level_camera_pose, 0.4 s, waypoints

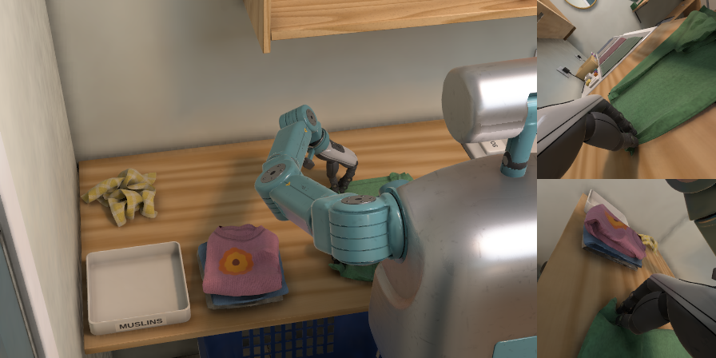R 167 1218 1195, 1 100 0, -90 1 44, 0, tips 15 39 124, 21 51 126, 3 49 124. L 181 1218 1434, 0 100 0, -97 0 -24, 0, tips 16 -39 126, 22 -51 126, 3 -47 124. Base. Camera 1234, 1 64 77, 100 -1 0
R542805549501600500410501544000t500500500i500500500m500500500 L545805609500600500403500476000t500500500i500500500m500500500 B500500500

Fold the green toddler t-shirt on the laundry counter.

R545797548493600502407492535000t505535482i497477488m502490494 L546801608496600499403496476000t504461480i497523488m502509494
